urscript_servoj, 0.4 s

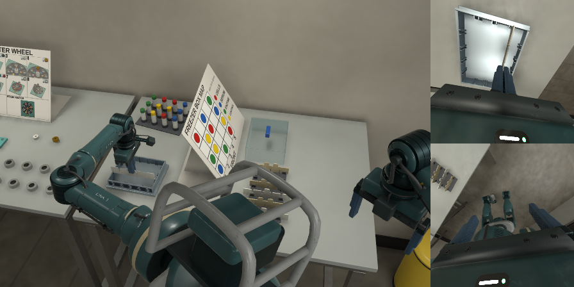R joints 135 33 -83 94 -46 115 -106, 328 -128 447, 0 0 -100, 0 -100 0, 110. L joints 87 107 -95 81 -88 83 -84, 236 684 80, 0 0 -100, -84 -54 0, 1. Torso joints 408. Base. Camera -228 -261 1122, 50 54 -68, 72 -69 -2
servoj([2.3511, 0.5727, -1.4453, 1.6447, -0.8114, 2.0066, -1.8492]) # right
rq_move(0) # right
servoj([1.5234, 1.8675, -1.6552, 1.4053, -1.5389, 1.4415, -1.4668]) # left
rq_move(253) # left
set_torso([0.408])
set_base([0.000, 0.000, 0.0000])

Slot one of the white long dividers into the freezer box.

servoj([1.5147, 1.8645, -1.6814, 1.4005, -1.5315, 1.4026, -1.4743]) # left
rq_move(255) # left
set_base([0.000, 0.000, 0.0001])
